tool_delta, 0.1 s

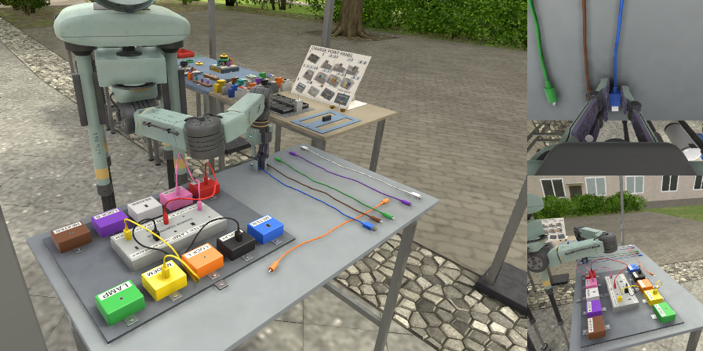R 2 609 1253, 0 100 0, -74 0 -67, 18. Base. Camera 628, 2 46 89, 100 -3 0

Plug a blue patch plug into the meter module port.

R500500500500500500497 B500500500
